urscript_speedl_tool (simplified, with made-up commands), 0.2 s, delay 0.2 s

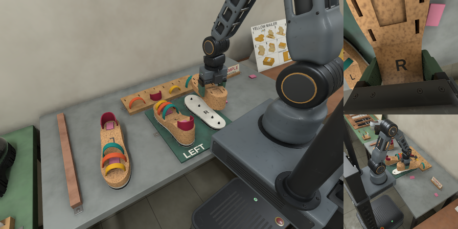R 143 439 650, 0 100 -1, 95 0 30, 77. Base. Camera 555, -3 66 75, 100 5 0

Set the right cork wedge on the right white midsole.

speedl(in_tool([-0.049, -0.037, 0.038, 0.02, -0.02, -0.22]), a=5)
rq_move(86)
set_base([0.000, 0.000, 0.00])
